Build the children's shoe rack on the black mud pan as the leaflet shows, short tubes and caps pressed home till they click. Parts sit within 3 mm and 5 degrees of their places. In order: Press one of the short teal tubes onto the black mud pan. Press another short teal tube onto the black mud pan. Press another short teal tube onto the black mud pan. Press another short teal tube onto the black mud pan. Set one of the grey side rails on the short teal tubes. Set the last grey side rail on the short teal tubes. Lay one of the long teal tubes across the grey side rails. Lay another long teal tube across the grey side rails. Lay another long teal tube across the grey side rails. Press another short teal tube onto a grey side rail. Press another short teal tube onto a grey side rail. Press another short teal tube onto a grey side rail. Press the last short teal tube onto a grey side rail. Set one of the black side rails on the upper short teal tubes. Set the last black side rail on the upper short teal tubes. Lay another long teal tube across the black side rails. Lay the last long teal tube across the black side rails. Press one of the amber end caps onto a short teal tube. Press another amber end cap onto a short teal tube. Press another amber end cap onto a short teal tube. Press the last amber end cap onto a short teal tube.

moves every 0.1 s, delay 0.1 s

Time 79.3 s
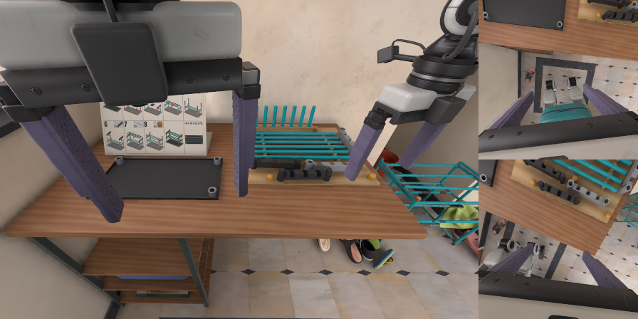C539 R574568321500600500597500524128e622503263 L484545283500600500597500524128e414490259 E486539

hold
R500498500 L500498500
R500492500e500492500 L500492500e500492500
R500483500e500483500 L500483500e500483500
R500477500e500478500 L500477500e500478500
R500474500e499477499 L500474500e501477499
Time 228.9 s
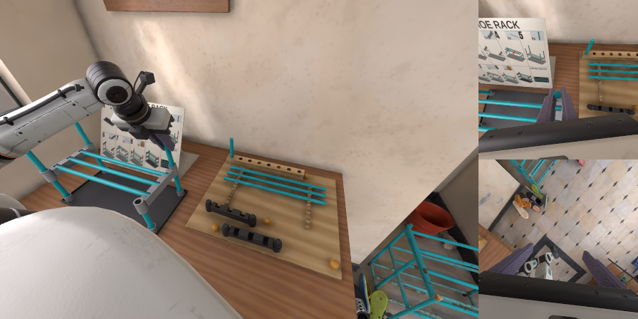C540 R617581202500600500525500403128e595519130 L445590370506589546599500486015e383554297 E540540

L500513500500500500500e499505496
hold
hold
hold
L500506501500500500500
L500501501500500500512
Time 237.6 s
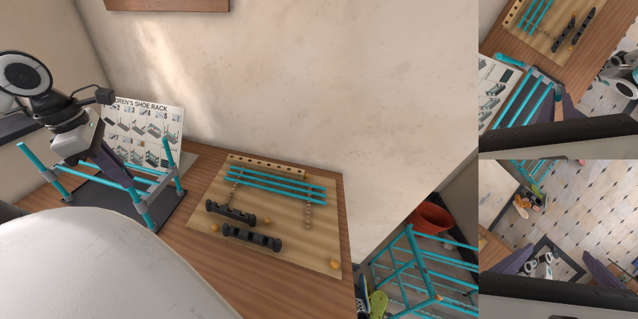C540 R617581202500600500525500403128e595519130 L432588330520598508538500407015e374549270 E540540

L500510500
L500510500
L500511500
L500511500
hold
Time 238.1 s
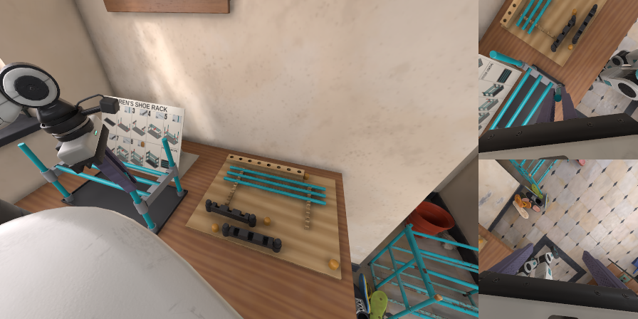C540 R617581202500600500525500403128e595519131 L432591330520598509538501407015e374549269 E540540

hold
L499505500500500500500
L500501500500500500512
L500500500
hold
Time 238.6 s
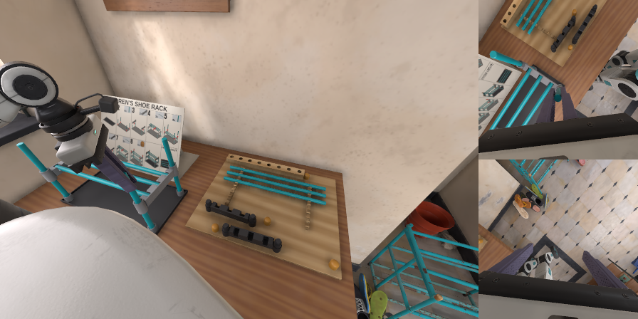C540 R617581202500600500525500403128e595519130 L432591330520598509538500407015e374549268 E540540

L500500500
hold
hold
L500498500
L500488500
L500477500
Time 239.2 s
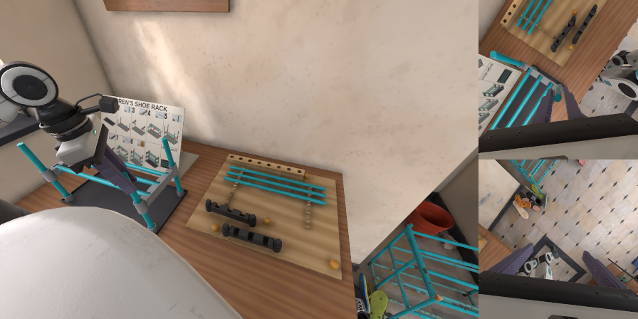C540 R617581202500600500525500403128e595519130 L432591330520598509538501407027e374549268 E540540

L501470501e499484509
L504469501501502500500e499475507
L516480503502506498500e501484512
L529495506503509496507
L538511509503511495500
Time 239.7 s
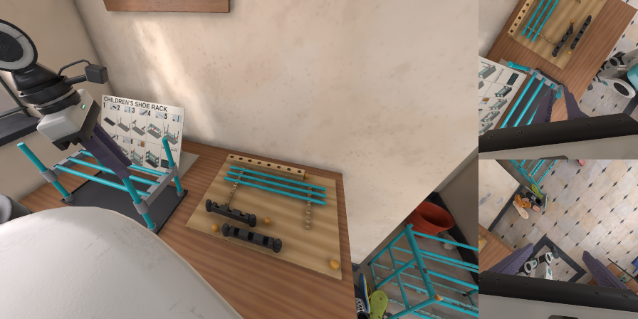C540 R617581202500600500525500403128e595519131 L435577330521597510534502406027e374542273 E540540

L543523509503512495500
L544529507504512495500
L545531504504512494500
L545532501504512494500
L545533498505512494500
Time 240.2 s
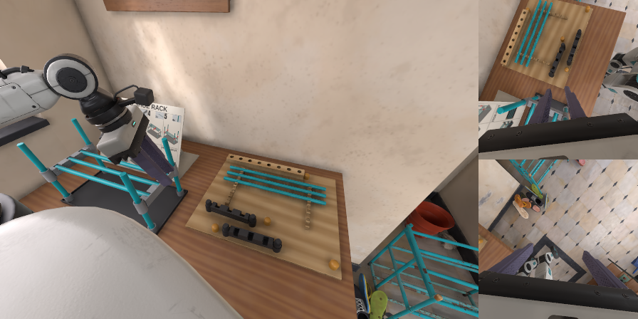C540 R617581202500600500525500403128e595519130 L458589334532594509513505401034e377541285 E540540

L544532495505513494500
L544532492505513495500
L544532490505512495500
L543532487504512494500
L541531485504512494500
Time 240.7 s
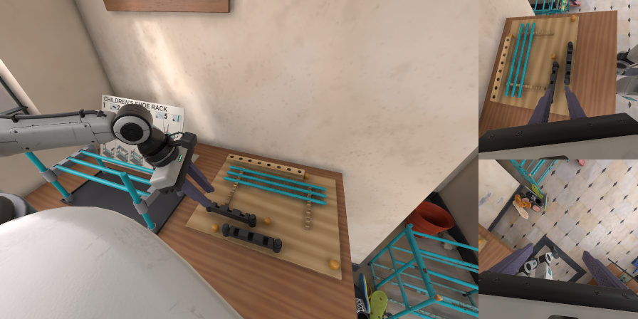C540 R617581202500600500525500403128e595519130 L483607331543590508490513401034e383539300 E540540

L539529484504511495500
L534526484504510495500
L528524486503508496500
L520520490502506497500
L513516494501504498500
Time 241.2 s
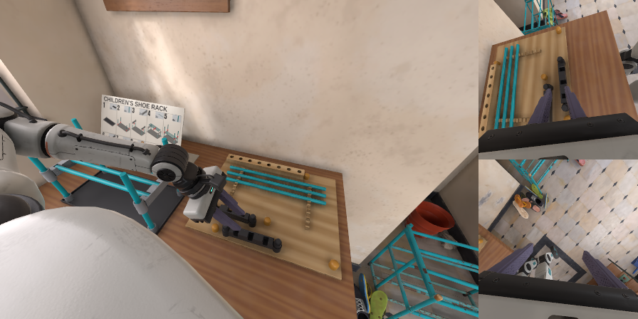C540 R617581202500600500525500403128e595519130 L502622322552585504473521406034e396542317 E540540

L506509497501502499500
L502503499
hold
hold
L499509501
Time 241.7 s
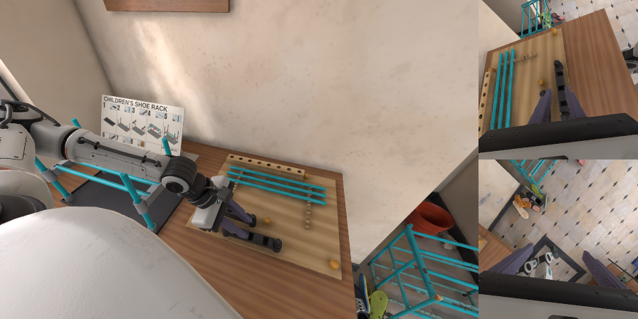C540 R617581202500600500525500403128e595519130 L506627320554584503469523408034e399544320 E540540

L499518502
L500520502
L500518501
L500515500
L499512500
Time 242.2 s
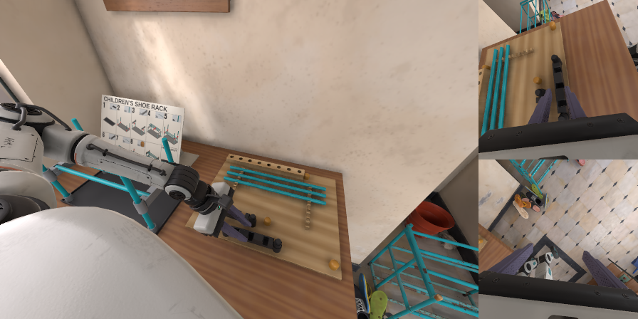C540 R617581202500600500525500403128e595519130 L506635321554584503469523408034e402546322 E540540

L499509500e506500504
L500507500
L501504501
hold
hold
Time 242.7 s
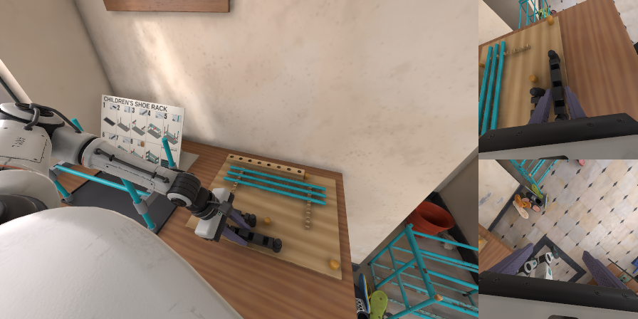C540 R617581202500600500525500403128e595519130 L506639321554584503469523408034e404546324 E540540

L500500500500500500466
hold
hold
hold
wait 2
L500499500
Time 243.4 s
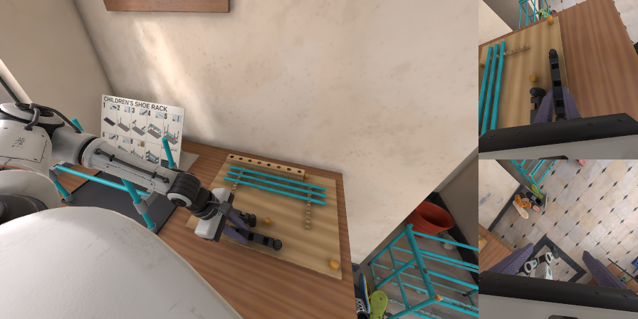C540 R617581202500600500525500403128e595519130 L506639321554584503469523408021e404546324 E540540

L499490500
L499478501500499500500
L495468505499497500500
L489462509499495500500
L483459514499493500500
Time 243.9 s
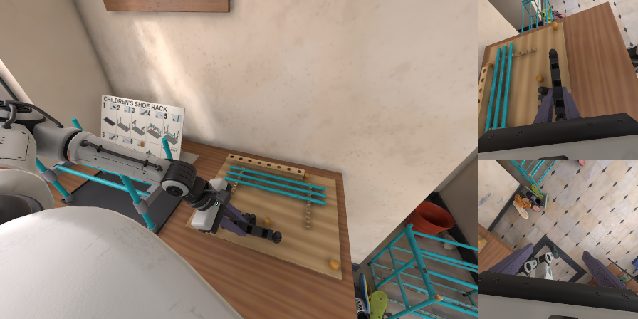C540 R617581202500600500525500403128e595519130 L504629323553585504472522406021e400544320 E540540

L477458519499492500500
L473460522499491500500
L470463523499490500500
L468466525498490500500
L467467527498490500500e485502472
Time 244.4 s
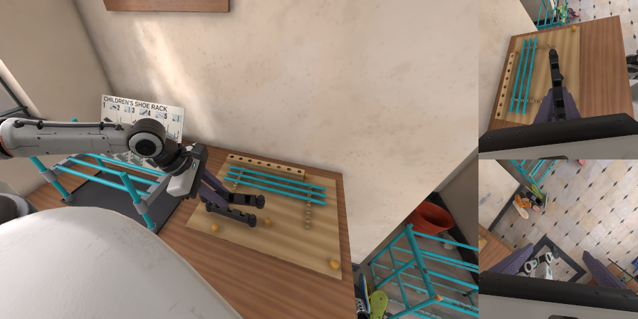C540 R617581202500600500525500403128e595519130 L490607334552585511488520403021e385539304 E540540

L466468527498490500500e489506477
L466469527499489500500
L465468527499489500500
L465468526499489500500
L464468524498489500500
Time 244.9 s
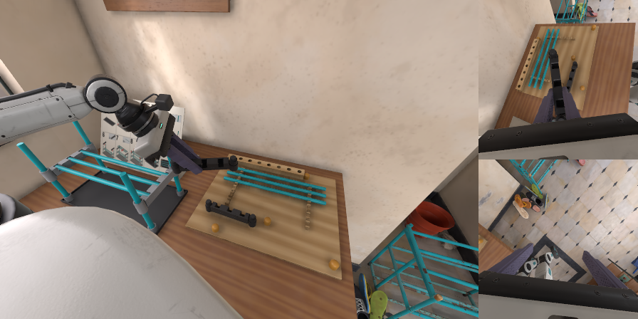C540 R617581202500600500525500403128e595519130 L471589348549585518508517402021e379541291 E540540

L463469524498489500500e499504496
L463468523499489500500
L463468522499489500500
L462468521499489500500
L462468520498489500500
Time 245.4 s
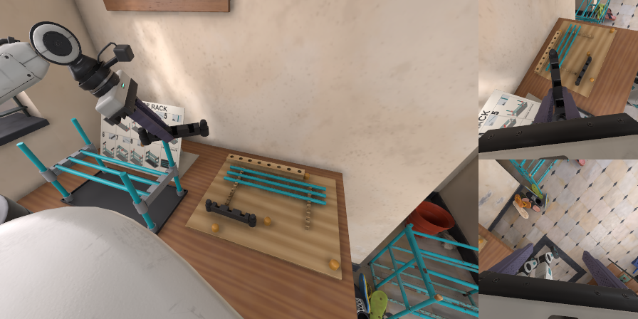C540 R617581202500600500525500403128e595519130 L451571361545586525528514405021e378542288 E540540

L461468518498489500500
L461468517499489500500e504499510
L460467516499489500500
L460467514499488500500
L459468512499488500500
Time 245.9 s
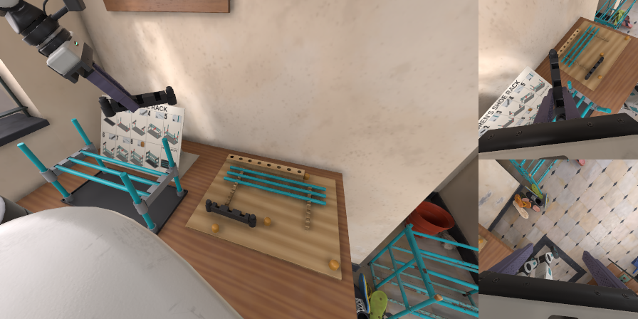C540 R617581202500600500525500403128e595519130 L429553370540586531546510412021e379541292 E540540

Re500501500 L458467511499489500500e506489512
L457468508499489500500e505482508
L458468506499489500500e505479506
L457468504500489500500e504476503
L456470502499488500500e504472500
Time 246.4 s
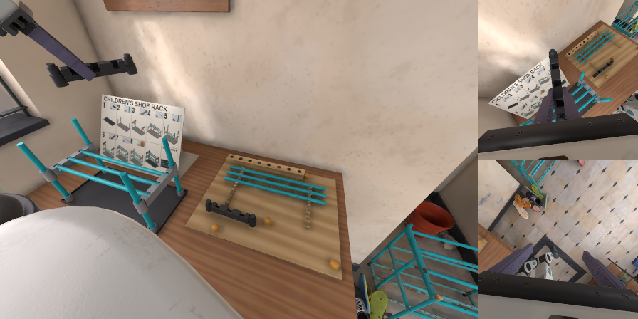C540 R617581202500600500525500403128e595519130 L406535374535586536563507423021e382533298 E540540

L454474501499488500500e502465490
L454477501499488500500e504459484
L451481501500487499500e506459484
L449488501500486499500e509467492
L448503501500485500500
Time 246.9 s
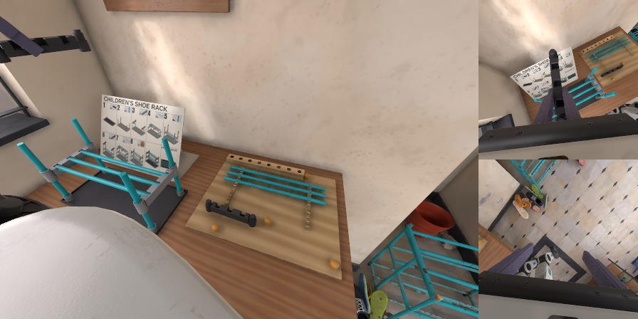C540 R617581202500600500525500403128e595519130 L380523374529587541579503439021e385514293 E540540

L451519502500486500500
L459533501499488499500
L468543500499490499500
L477548501499492500500e484534486
L485549501499494500500e486531482
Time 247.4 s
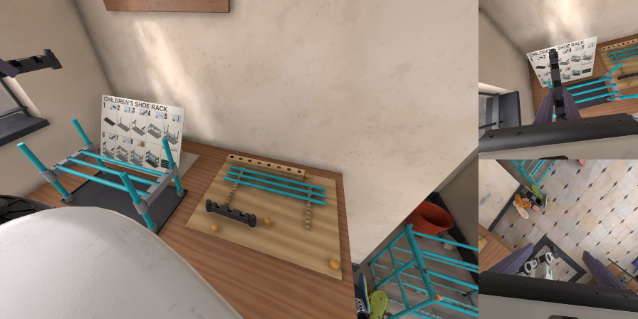C540 R617581202500600500525500403128e595519130 L358538374521586546591501458021e383517292 E540540

L490550499499495500500e487530482
L494550500500497500500
L496545500500498500500
L498539499499498499500
L500531499
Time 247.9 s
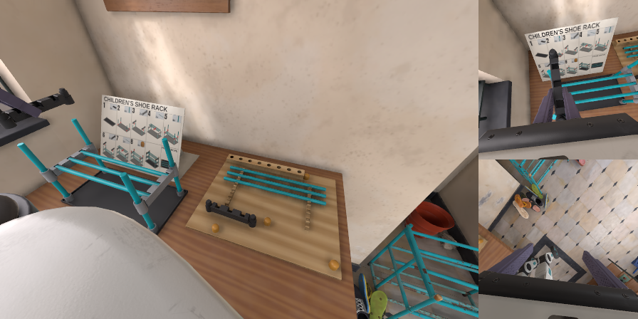C540 R617581202500600500525500403128e595519130 L354564374518586547594500465021e376534282 E540540

L500523500
L499513499500499500500
hold
hold
hold
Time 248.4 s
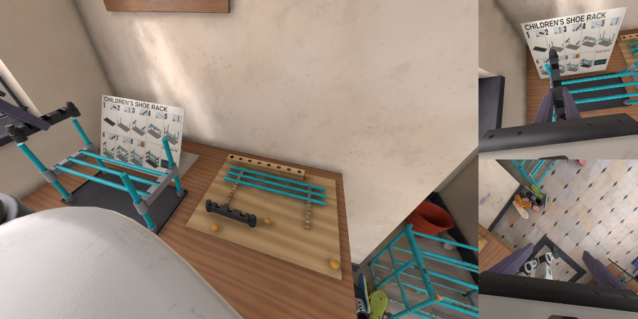C540 R617581202500600500525500403128e595519130 L354573374517586547594500466021e375539279 E540540

L494501502
L488503503
L488504504
L489503503
L491502502
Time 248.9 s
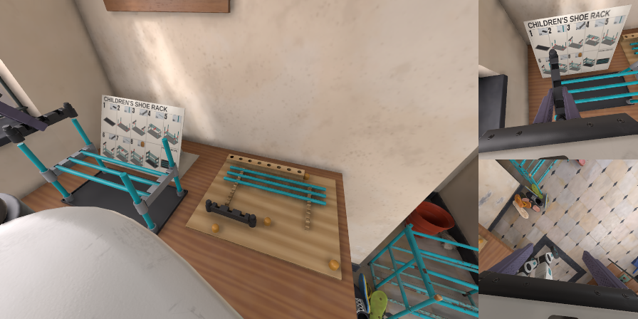C540 R617581202500600500525500403128e595519130 L350574376518586547594499466021e376538283 E540540

L493502501
L497506501
L499510501
L500512500
L500512500
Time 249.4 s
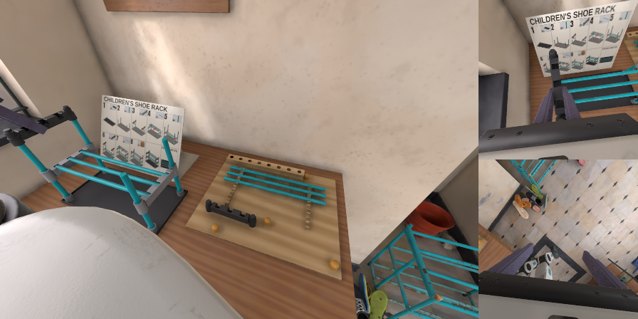C540 R617581202500600500525500403128e595519130 L347578376517586547594500466021e377539285 E540540

L500512500
L500510499
L500506499
hold
hold
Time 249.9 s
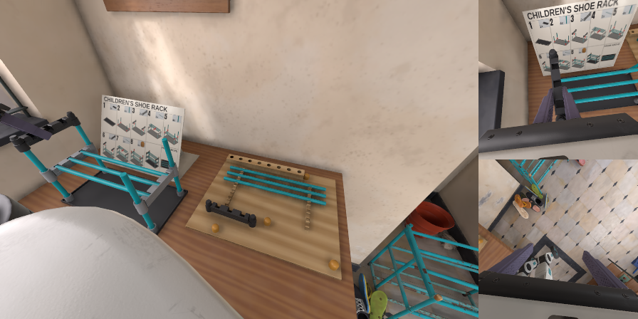C540 R617581202500600500525500403128e595519130 L347582376517586547594500466021e376541283 E540540

hold
L499501500500500500512
hold
hold
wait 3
L500493500
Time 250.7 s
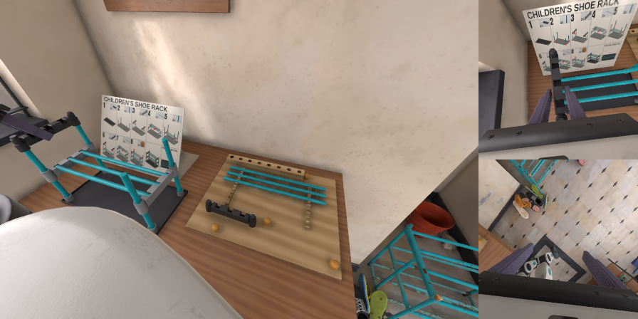C540 R617581202500600500525500403128e595519130 L347583376517586547594500466033e376541283 E540540

L500482500
L503475500500501500500
L508474499499503501500
L519482496499506501500
L533495493498510501500
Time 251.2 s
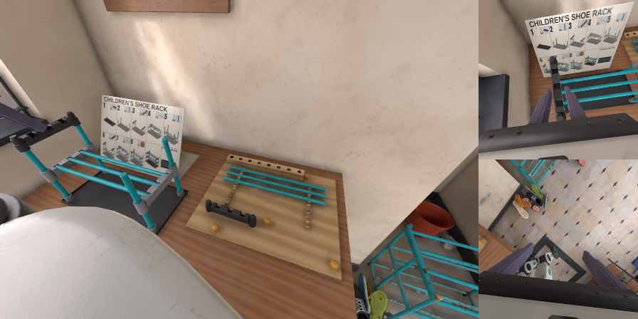C540 R617581202500600500525500403128e595519130 L348573376518587546593500464033e377537285 E540540

L543505490497513501500
L549511488497515501500
L552514487497515501500
L553515486497516501500
L554515486497516501500
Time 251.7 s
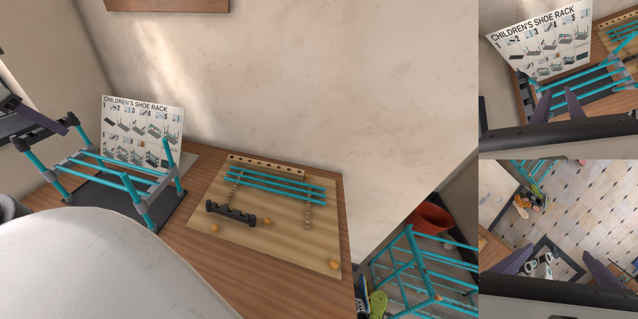C540 R617581202500600500525500403128e595519130 L371575370524589538583501444033e375541277 E540540

L553514487497516501500
L553514487497516501500
L553515487497516502500
L552514487497515502500
L552514487497515502500
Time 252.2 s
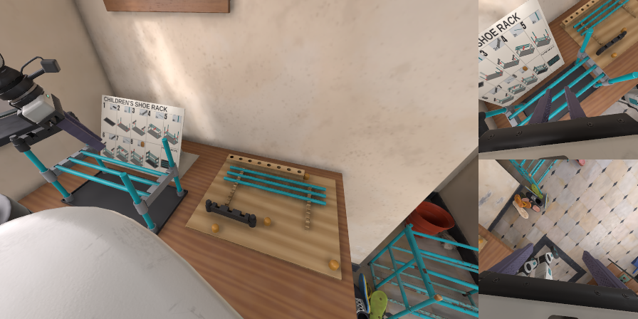C540 R617581202500600500525500403128e595519130 L400583363530592525562501422033e374543274 E540540

L552514487498516502500
L552514488498516502500
L551514488498515503500e504500519
L551514488499515503500e506500523
Re499497500 L551513487499516502500e507498526
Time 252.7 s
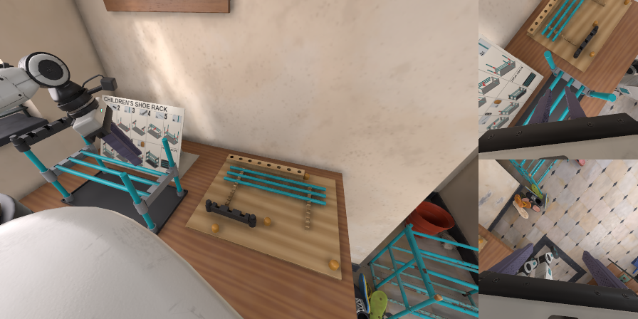C540 R617581202500600500525500403128e595519130 L429591356529595512537500407033e376541281 E540540

L550513487499516502500e510497529
L550513488499515503500
L550514488499515503500
L550514488499515503500
L550514488500515503500
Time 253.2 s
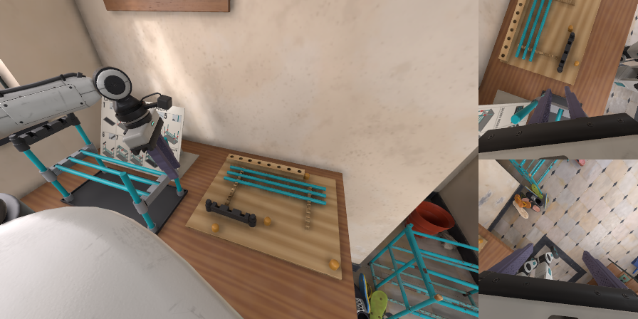C540 R617581202500600500525500403128e595519130 L457598348526597502508500400033e382539298 E540540

L550515488500515503500
L549516489501515503500
L547519490501515503500
L545522490501514502500
L539524491501512502500e536504528
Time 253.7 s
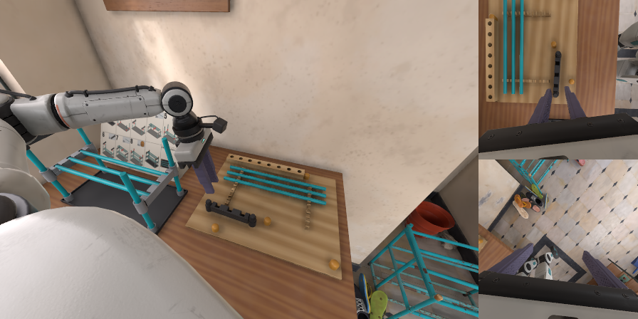C540 R617581202500600500525500403128e595519130 L484607342518598496479500402033e400540321 E540540

L530525493501510502500e531503521
L520524496501507501500
L510522498500505500500
L504515500
L501506500
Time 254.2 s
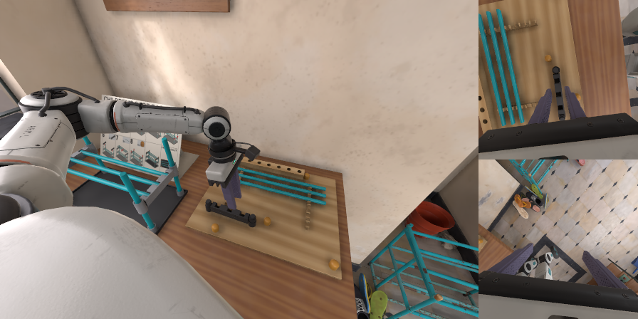C540 R617581202500600500525500403128e595519130 L498621338514599494463500407033e415543331 E540540

L500501500
hold
L500500500
L500505500
L500514501
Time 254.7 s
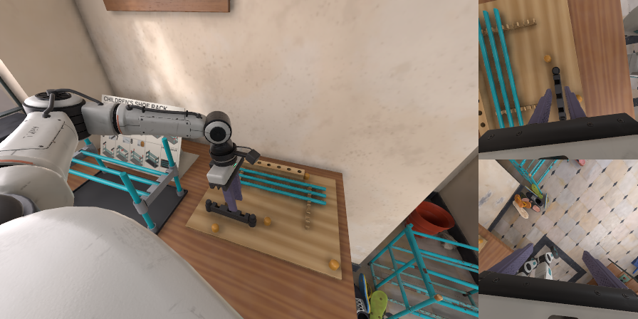C540 R617581202500600500525500403128e595519130 L499623338515599494463500407033e415544331 E540540

L500519501
L500519500
L500516500
L500513500
L500511500
